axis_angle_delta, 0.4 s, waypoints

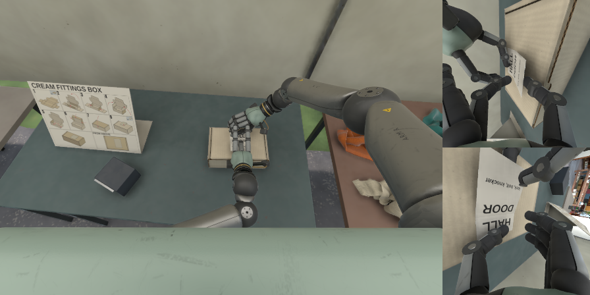R 602 -62 915, -19 72 -66, -17 64 75, 28, tips 0 -22 144, 23 23 147, 0 23 146, -23 23 147. L 510 -74 922, 85 -1 -53, -53 2 -85, 19, tips 0 20 146, 23 -102 129, 0 -16 147, -23 -100 131. Base. Head 0 60. Camera 119 -2 1613, 50 0 -87, 0 -100 0

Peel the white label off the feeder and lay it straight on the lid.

right position: -0.1 -0.1 -0.8; rotation: -0.99 -0.06 0.11 0.4; gripper: 5.5; thumb: 0.0 -2.7 0.2; index: 0.0 -0.1 0.0; middle: 0.0 0.0 0.0; ring: 0.0 0.0 0.0
left position: -0.9 -0.1 0.1; rotation: -0.02 0.95 -0.30 0.3; gripper: 1.7; thumb: 0.0 -0.2 -0.2; index: 0.0 0.1 0.1; middle: 0.0 0.0 0.0; ring: 0.0 -0.3 -0.3
base: 0.0 0.0 0.0
